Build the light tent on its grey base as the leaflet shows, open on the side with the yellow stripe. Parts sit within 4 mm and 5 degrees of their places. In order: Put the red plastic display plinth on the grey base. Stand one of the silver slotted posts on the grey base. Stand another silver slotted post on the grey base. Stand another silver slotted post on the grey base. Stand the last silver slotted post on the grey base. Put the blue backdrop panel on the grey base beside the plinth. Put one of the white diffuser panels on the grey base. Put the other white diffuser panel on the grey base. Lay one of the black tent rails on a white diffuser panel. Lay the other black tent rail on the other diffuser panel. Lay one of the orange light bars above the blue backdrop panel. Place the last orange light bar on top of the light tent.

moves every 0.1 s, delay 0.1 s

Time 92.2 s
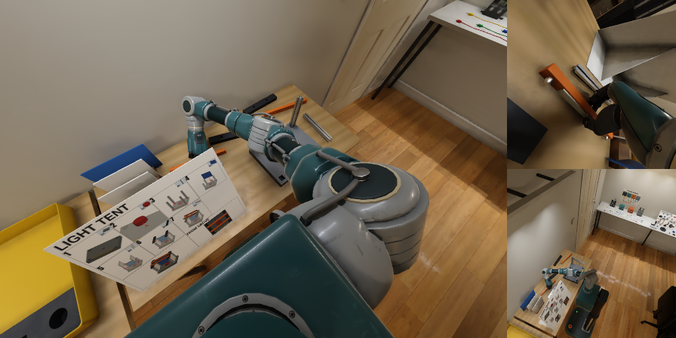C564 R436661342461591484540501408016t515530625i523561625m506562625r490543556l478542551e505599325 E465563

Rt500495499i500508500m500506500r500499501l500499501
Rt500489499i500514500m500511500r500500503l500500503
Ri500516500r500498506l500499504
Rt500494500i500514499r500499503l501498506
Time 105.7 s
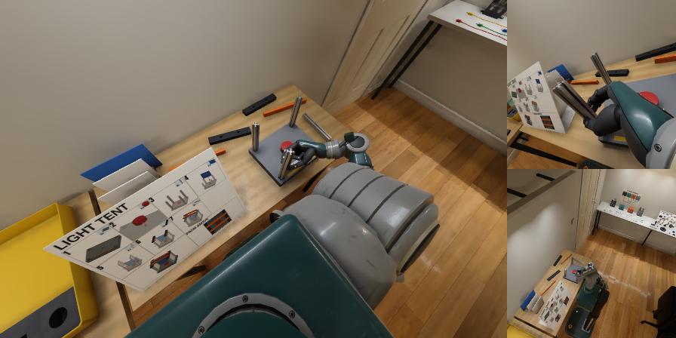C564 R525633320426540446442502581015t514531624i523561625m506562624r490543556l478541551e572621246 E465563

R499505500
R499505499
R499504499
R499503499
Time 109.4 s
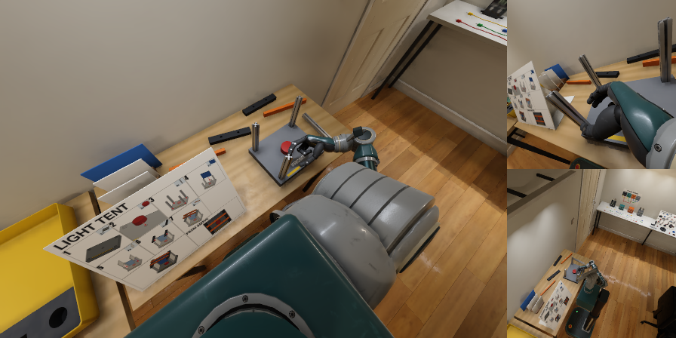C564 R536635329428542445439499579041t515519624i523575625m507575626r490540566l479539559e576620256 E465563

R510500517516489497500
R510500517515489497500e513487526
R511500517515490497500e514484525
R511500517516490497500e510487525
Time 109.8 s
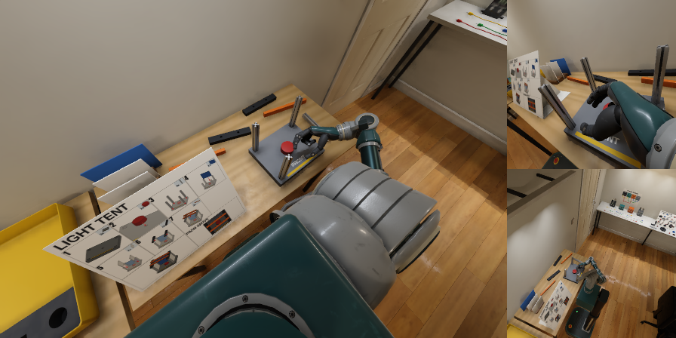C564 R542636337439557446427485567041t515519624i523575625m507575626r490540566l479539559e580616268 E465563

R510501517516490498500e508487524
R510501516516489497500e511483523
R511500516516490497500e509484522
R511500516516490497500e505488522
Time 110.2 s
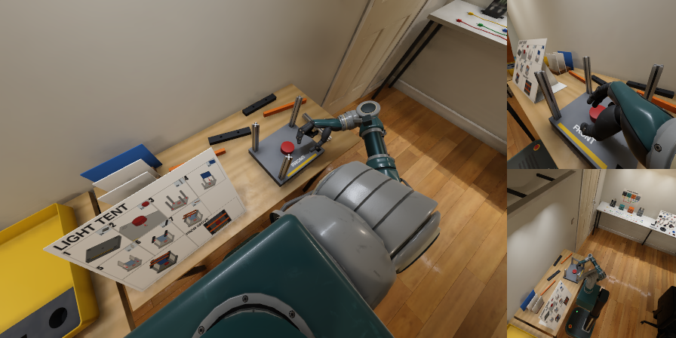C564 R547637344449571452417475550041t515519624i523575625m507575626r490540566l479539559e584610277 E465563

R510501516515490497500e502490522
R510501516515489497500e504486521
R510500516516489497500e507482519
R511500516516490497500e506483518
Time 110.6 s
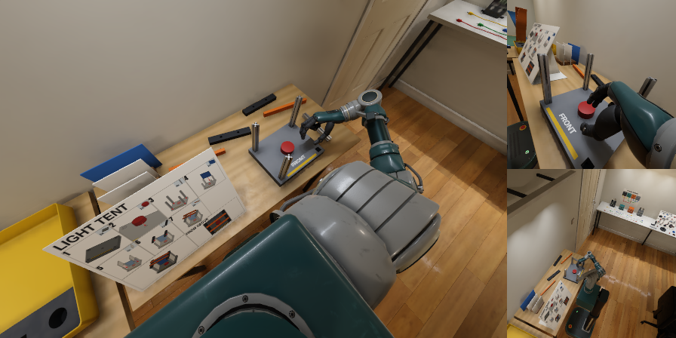C564 R552638352459583462410470531041t515519624i523575625m507575626r490540566l479539559e586605285 E465563

R511501515516490497500e502487517
R511501515516490497500
R511501515516490497500
R511501515515489498500
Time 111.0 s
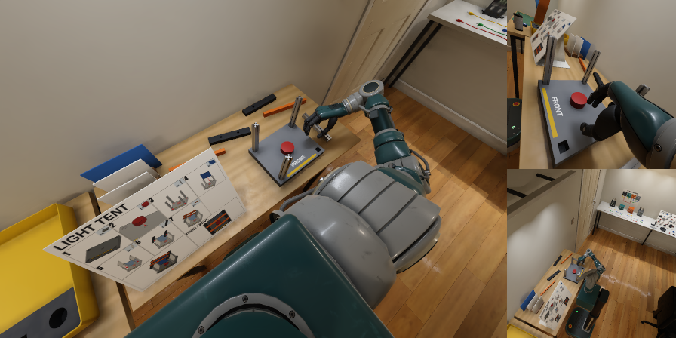C564 R558639359468592477405469509041t515519624i523575625m507575626r490540566l479539559e588600291 E465563

R512501515515489497500
R511501515516490497500
R511501514516490497500
R511501514516490497500
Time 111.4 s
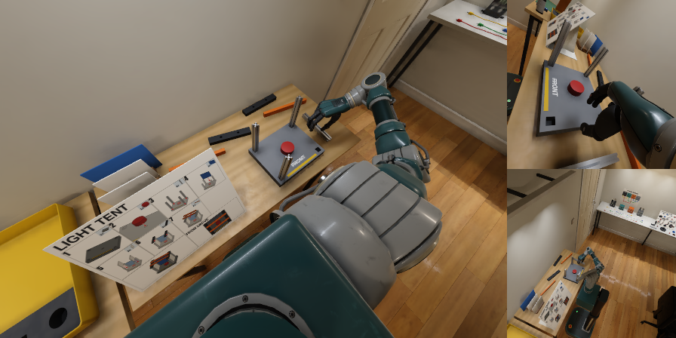C564 R563640367474596494404473488041t515519624i523575625m507575626r490540566l479539559e587596297 E465563

R512501515516489497500
R512502515516489497500
R512502514515490497500
R511501514515490497500
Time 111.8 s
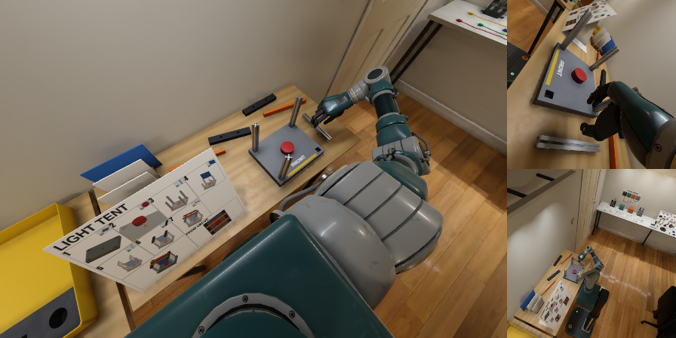C564 R568641373477597510406481470041t515519624i523575625m507575626r490540566l479539559e586593301 E465563

R512501514516490497500
R511508513515490498500
R510515511513491498500
R506519507509495498500
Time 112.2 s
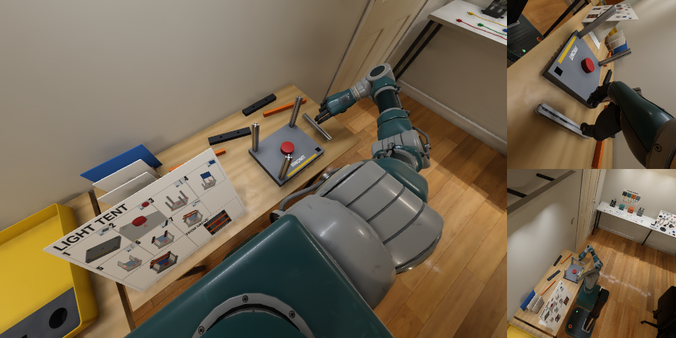C564 R574643381478593530412495452041t515519624i523575625m507575626r490540566l479539559e586591304 E465563

R502520502
R499515499
R499506498500500500500
hold
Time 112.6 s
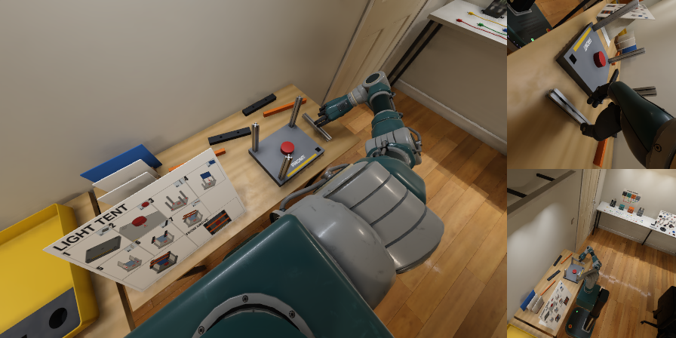C564 R575651384478591536415500448041t515519624i523575625m507575626r490540566l479539559e583593306 E465563

hold
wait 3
R500498496
hold
hold
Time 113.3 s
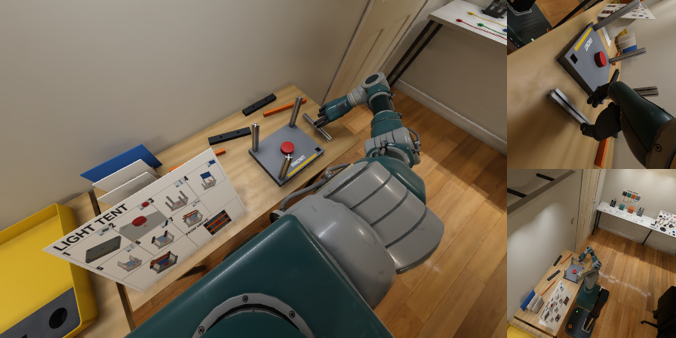C564 R575651384478591536415500448041t515519624i523575625m507575626r490540566l479539559e583593306 E465563

hold
R498506499
R498513499
R499518499
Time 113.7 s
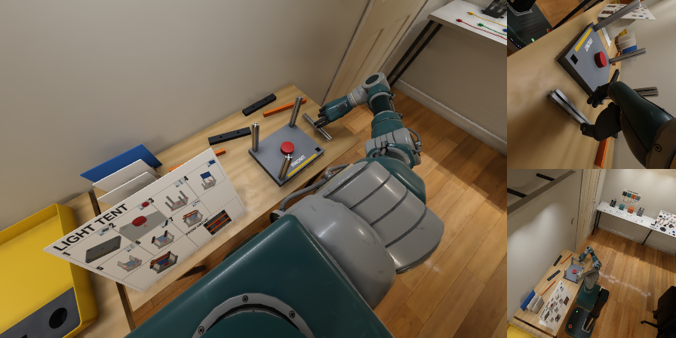C564 R575652384478591536415500448041t515519624i523575625m507575626r490540566l479539559e583593306 E465563

R500518499
R499517498
R499514498
R499508497
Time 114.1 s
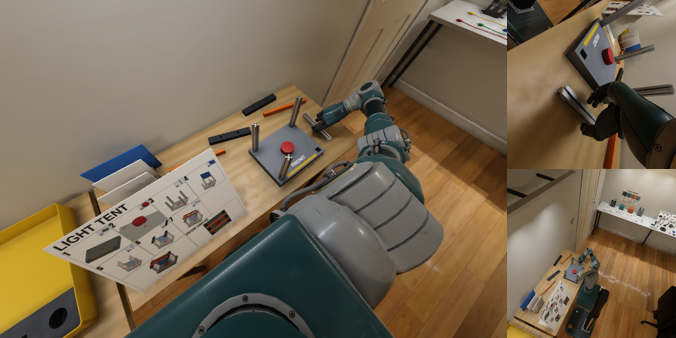C564 R575660384478591535415500448041t515519624i523575625m507575626r490540566l479539559e579594309 E465563

hold
hold
Rt500505500i501495500m500494500
hold
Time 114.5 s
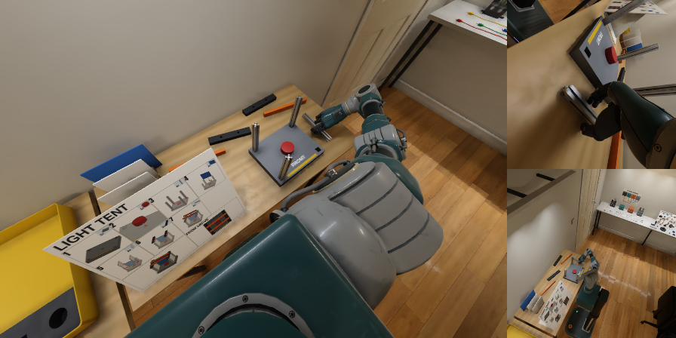C564 R575662384478591536415500447041t515519624i523574625m507575626r490540566l479539559e578594311 E465563

Rm500494500
R500500498t500504500i500495500m500494500
Ri500495500m500494500
Rt499504500i500495500m500494500
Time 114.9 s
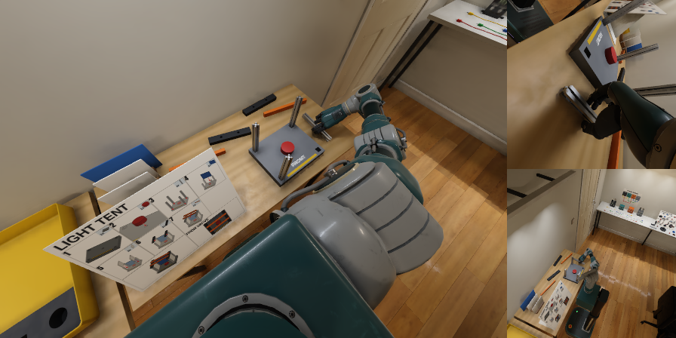C564 R575662384478591535415499448031t516524624i524571625m507568626r490540566l479539559e578594311 E465563

Rt499504500i500494500m500494500
Rt500504500i500494500m500494500
Rt500504500i500493499m500500499
Rt500499500i500493499
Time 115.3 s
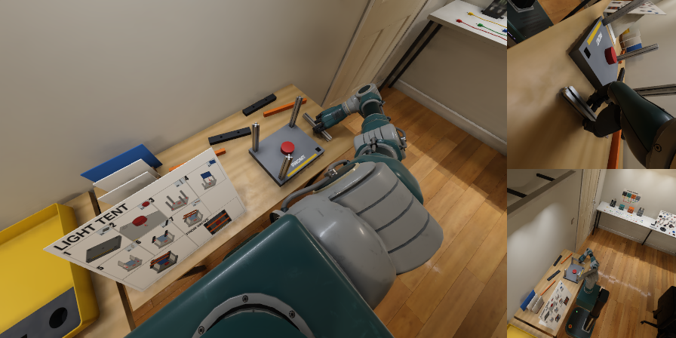C564 R575662384477591535415499448022t515528624i524567626m507562626r490540566l479539559e578594311 E465563

Ri500494500
Ri500498500
Rt501508499i500498499m499497499r500500499
Rt501514497i499495498m499494498r500500497l500500498
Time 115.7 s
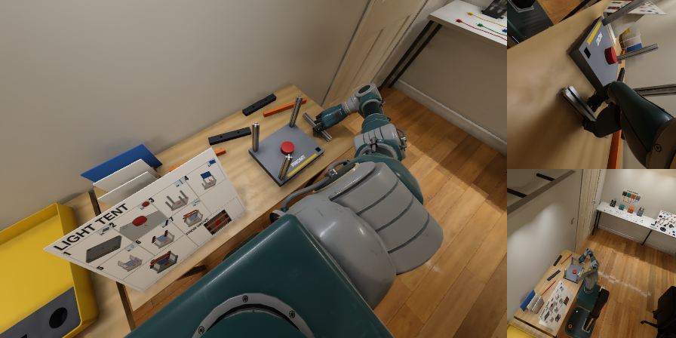C564 R575662384478591535415499448020t515527624i524561626m507563625r490540566l479539559e578594311 E465563

Rt502518495i499492497m499492497
Rm500492497r500500497l501500497
Ri499491497m500491497r500500497
Rr500500497l501501498
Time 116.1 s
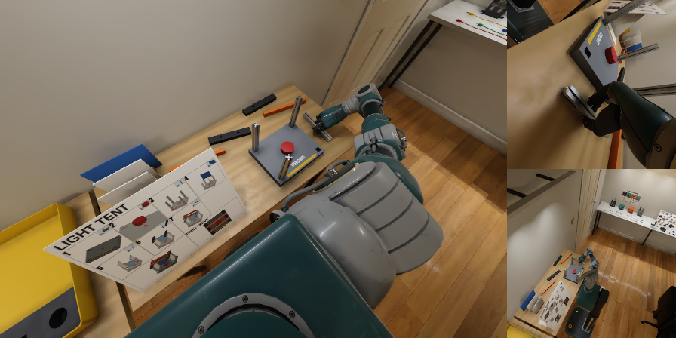C564 R575662384478591535415499448015t515531624i524561625m506561625r490540563l479540557e577594311 E465563

Rt501516495r500500497l500500498
hold
Rr500501497l500500498
R499494498
R499484498r500501498l500501498
R499473497499501500500t501514496i499493498m499493497r499501498l500501498
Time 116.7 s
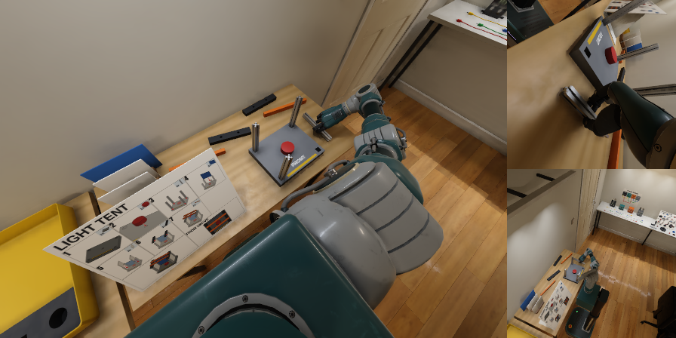C564 R575662384478591535415500447015t515531624i524561625m507561625r490541558l479540553e578594310 E465563

R498465493496503500500t501511497i499495498m499494497
R498470490491507501500t501513496i499494498m499493497r500501499l500501499
R498483489487510503500t501515496i499493498m500492497r500502499l500501499
R497494489485511503500t501516495i499492498m500491496
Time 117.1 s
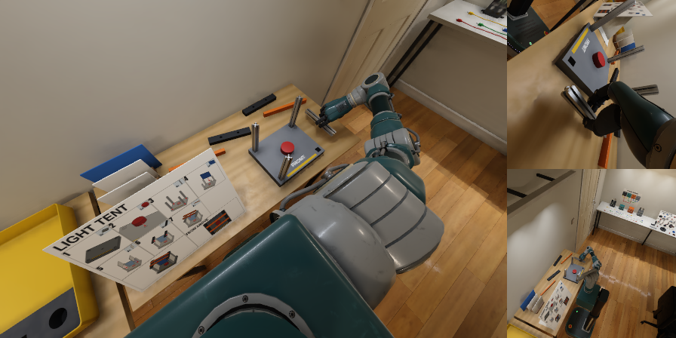C564 R575651383479592532413498450015t515531624i524561625m506561625r490542556l478541552e583593306 E465563

R496497488485511503500
R497495487485511503500
R497494487485511503500
R497493489485511503500
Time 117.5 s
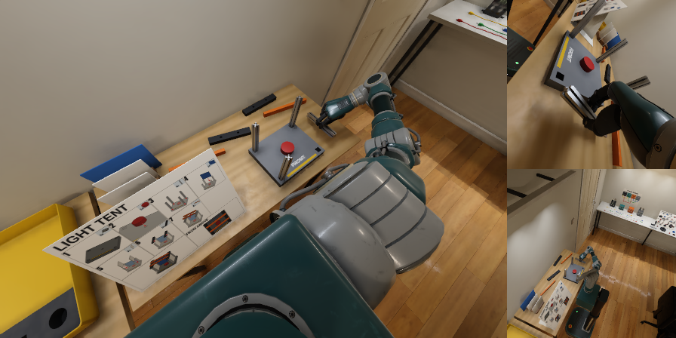C564 R574649377478597513406483469015t515531624i524560625m507561625r490543556l478542551e583593306 E465563

R497493489484511503500
R497493490484511504500
R497492490485511503500e501497503
R496491490485511503500e502497501
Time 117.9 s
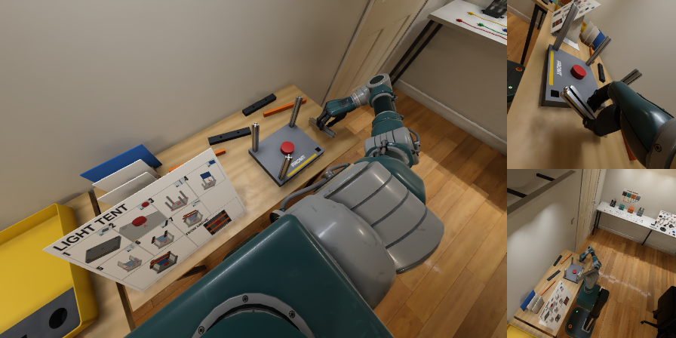C564 R573646373474596494404473490015t515531624i524560625m507561625r490543556l478542551e582593307 E465563

R496490489484511503500
R496490489484511504500
R497490490485511504500
R497490490485511503500
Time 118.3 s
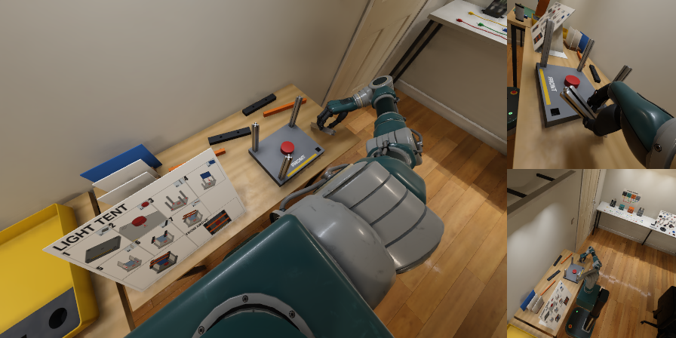C564 R571643369467592477406469512015t515531624i524560625m507561625r490543556l478542551e583592306 E465563

R497488489484510503500
R497487489484510503500
R498486490484511503500
R498486489484511503500e507499491
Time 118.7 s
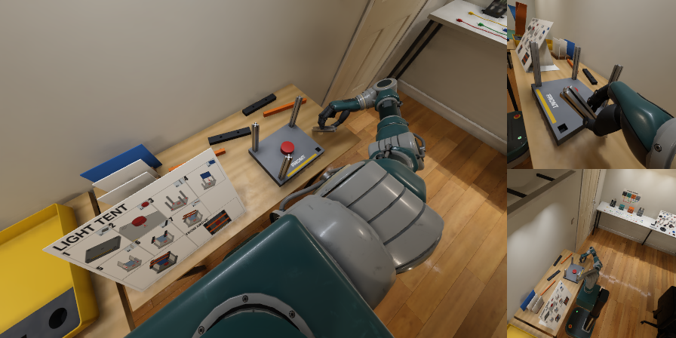C564 R570638365458583463411470534015t515531624i524560625m507561625r490543556l478542551e585593303 E465563

R498486489484511503500e511495490
R499485489485510503500e510496489
R499485489485510503500e508499489
R499484489484511504500
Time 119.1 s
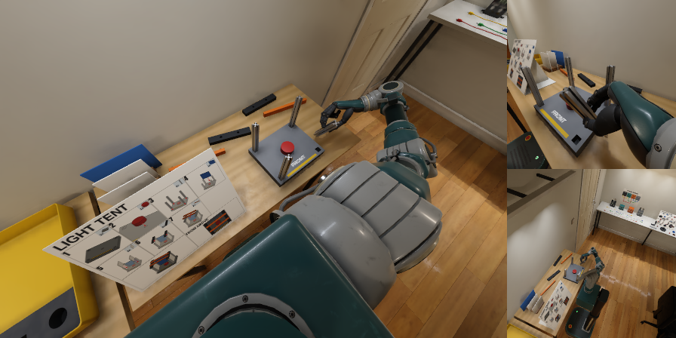C564 R569633361449572454418475552015t515531624i524560625m507561625r490543556l478542551e589593297 E465563

R499484489484511504500
R499484489484511503500
R499485489484510503500
R499489489484510503500
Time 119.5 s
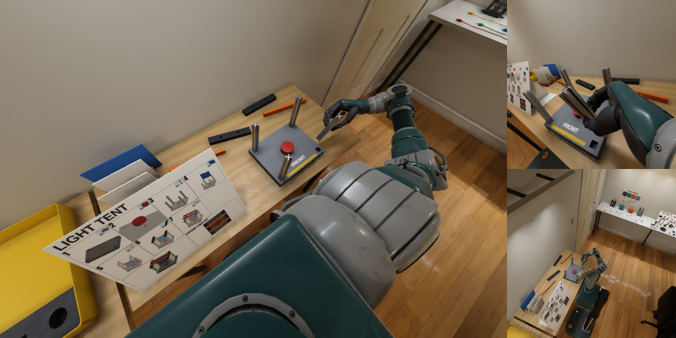C564 R569626357437558448429485568015t515531624i524560625m507561625r490543556l478542551e592594290 E465563

R499497490486509503500
R499507492490507502500t503516495
R499516496495503501500
R499516498
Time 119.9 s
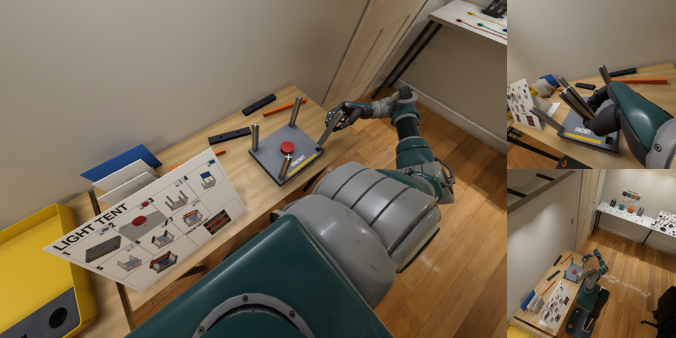C564 R568623354427543446440498580015t515531624i524560625m507561625r490543556l478542551e593596284 E465563

R499508499
hold
hold
R500502499500500499500
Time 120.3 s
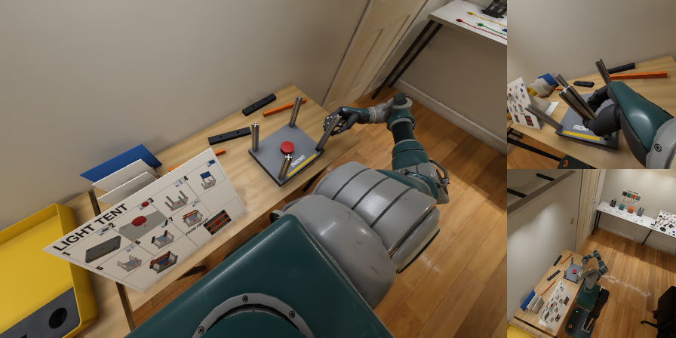C564 R568628353427542446440499580015t515531624i524560625m507561625r490543556l478542551e592597284 E465563

R501505499
R501506499
R500505499
R499504498
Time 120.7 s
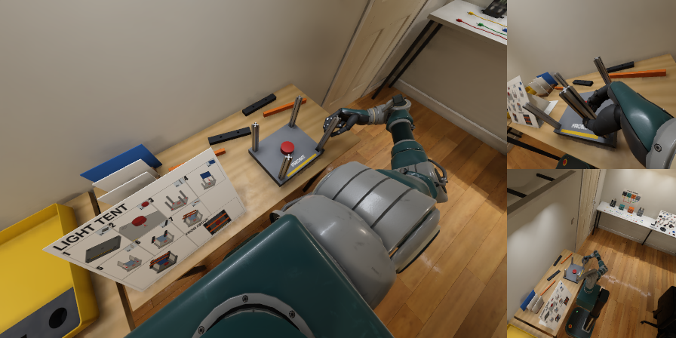C564 R569630353427542446441500580015t515531624i524560625m507561625r490543556l478542551e592597285 E465563

R499504498
R499505499
R499504499
R499502499
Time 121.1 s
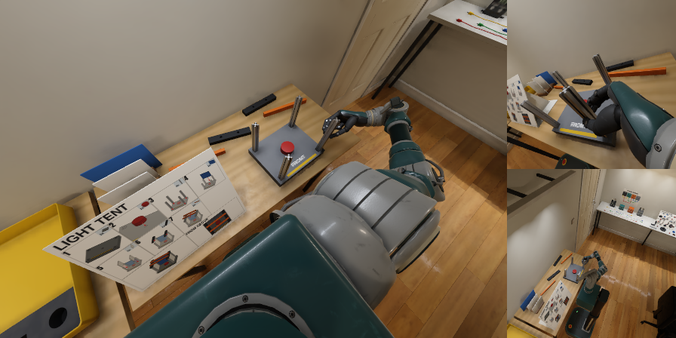C564 R569632353427542446440500580015t515531624i524560625m507561625r490543556l478542551e591598286 E465563

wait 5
R499499499
hold
hold
R499504499
R499509499
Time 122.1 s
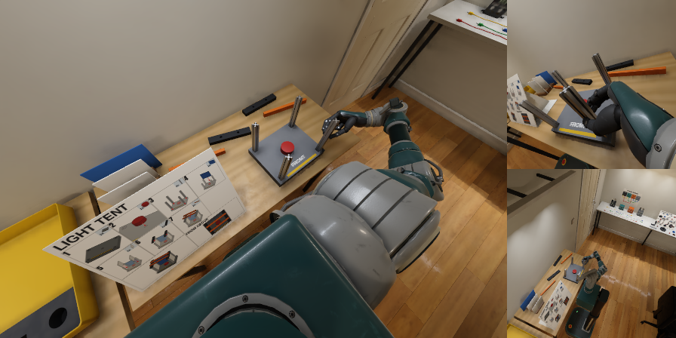C564 R569633353427542446440500580015t515531624i524560625m507561625r490543556l478542551e591598286 E465563

R499511498
R499509498
R499505498t502516495i498493498m499490496
hold
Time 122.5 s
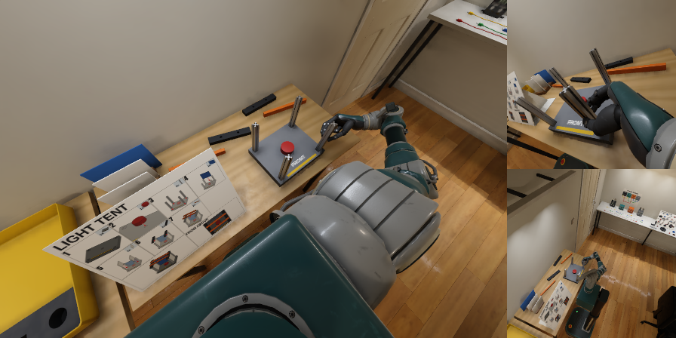C564 R569637353427542446441500580015t516531624i524560625m507561625r490543556l478542551e590599287 E465563

R499501499500500499500
hold
Rt500512496i499495498m499493496
R499500498t500504499i500498499m500498499
Rt500499500i500501500m500501500
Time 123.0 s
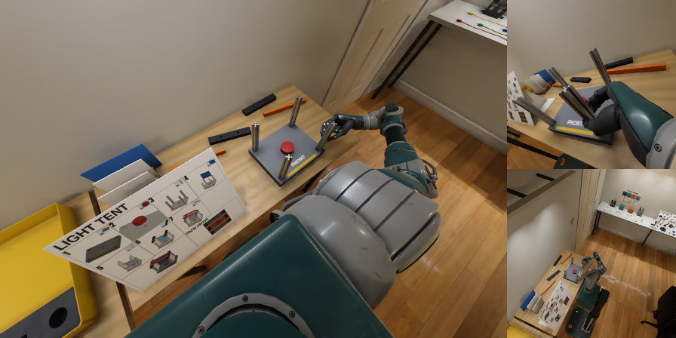C564 R569637354427542446440500580015t516530624i523560625m506561625r490543556l478542551e590599288 E465563

Rt500499500i500502500m500501500
Rt500499500i500502500m500502500
Rt500498500i500502500m500502500
Rt500495500i500507500m500506500r500499501l500499501
Rt499490500i500511500m500511500r500499502
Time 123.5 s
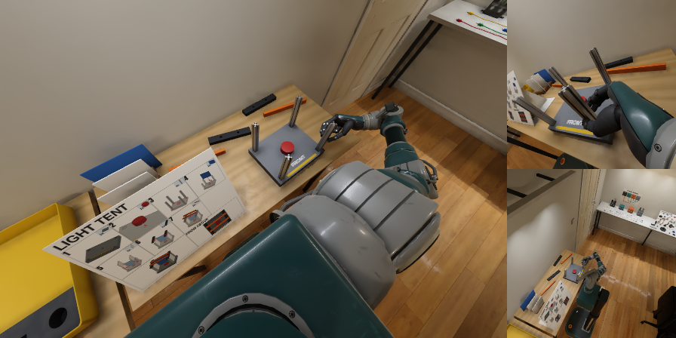C564 R569637353427542446440500580021t516528624i523564625m507564625r490543556l478542551e590599287 E465563

Ri500511500m500511500r500498506l501498505
Rm500507500r500499504l501499503
Rr500497504l501499506
Rr500499505
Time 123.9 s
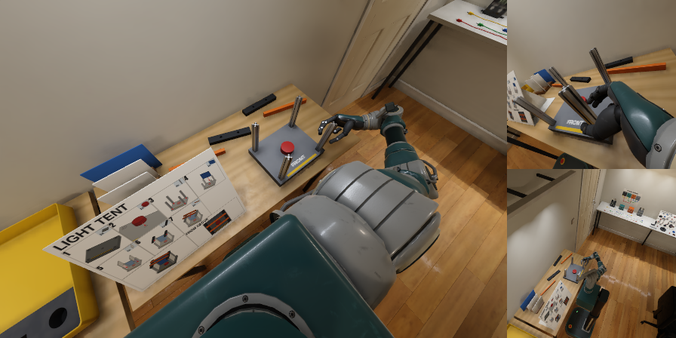C564 R569637353427542446440500580042t515519624i523575625m507575625r490541561l478540555e590599287 E465563

Rl500499504
Rr500501503
hold
hold
R507494504
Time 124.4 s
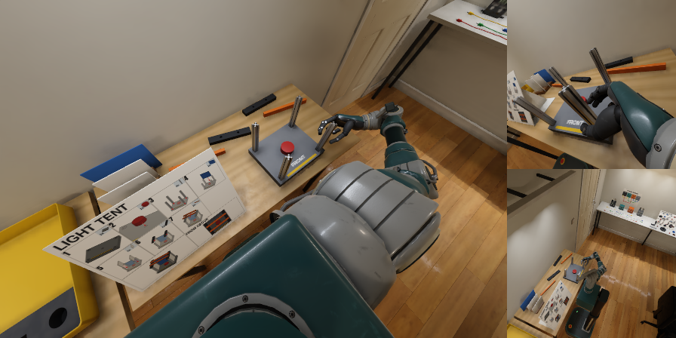C564 R569637353427542446440500580043t515518624i523576625m507575625r490540566l478539559e590599287 E465563

R514489511
R519483518
R516478521
R496469519498498498500
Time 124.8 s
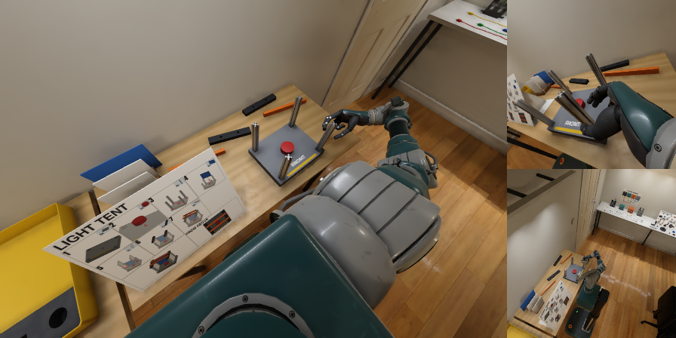C564 R574634358427542446441500580043t515518624i523576625m507575625r490540566l478539560e589595295 E465563

R474464515497497497500e503490505
R461462512496497497500e504494499
R459462512496497497500e501493504
R459462512496497497500
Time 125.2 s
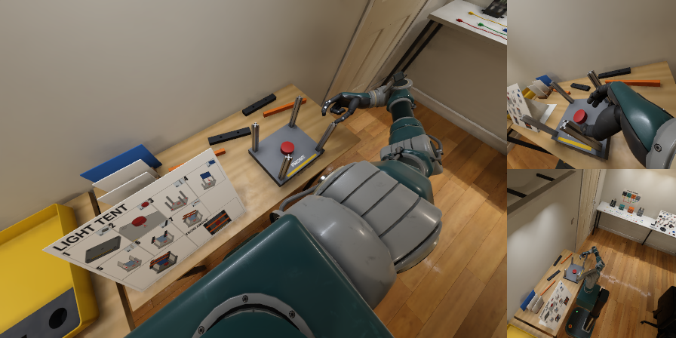C564 R567620366430542442438505578043t515518624i523576625m507575625r490540566l478539560e590590299 E465563

R460463513496497497500
R459463512496497497500
R458463510497497497500
R457464506497497495500
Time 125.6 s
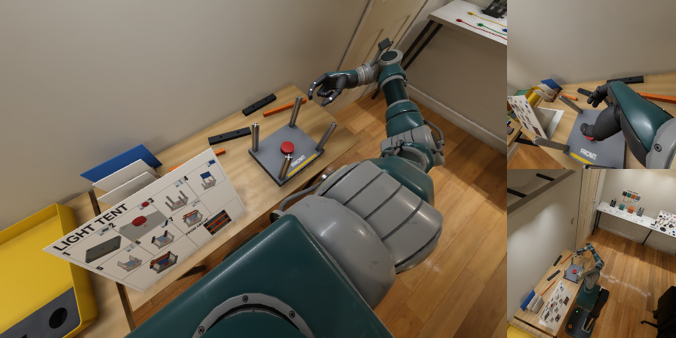C564 R551605371436542436434513574043t515518624i523576625m507575625r490540566l478539560e589586304 E465563

R456466502497498494500
R454469496497498492500e499482513
R452472491498498490500
R451476484499498487500
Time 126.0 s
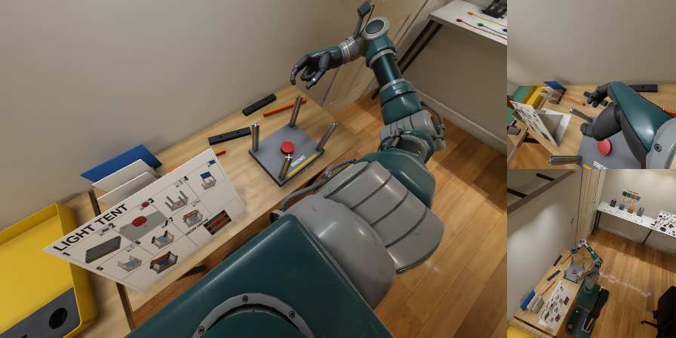C564 R535592374441543432433521571043t515518624i523576625m507576625r490540566l478539560e587580310 E465563

R452482477500498485500
R454489469501498483500
R456495464502498482500
R457499461502499483500
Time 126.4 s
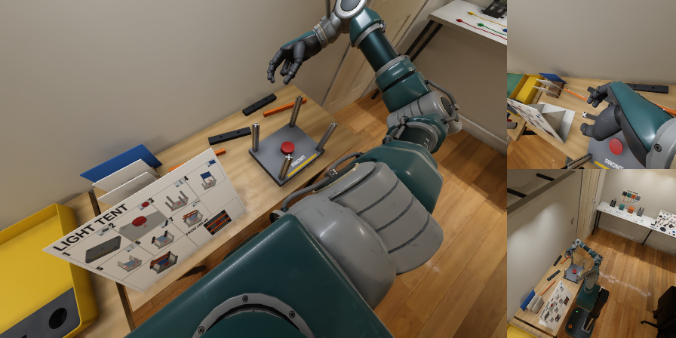C564 R515584367454553429435535568043t515518624i523576625m507576625r490540566l478539560e588572313 E465563

R458501461502499484500
R457503462503500485500
R455504465503500487500
R454506467502500489500
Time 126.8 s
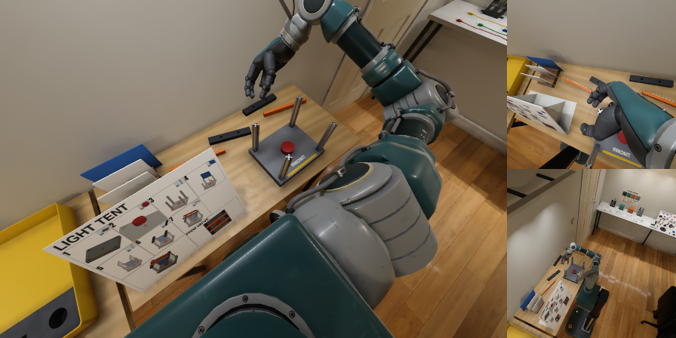C564 R496584350472565430446549568043t515518624i523576625m507576625r490540566l478539560e583570319 E465563

R453506468501500491500
R452507470501500493500
R452508472501501495500
R452509475501501497500
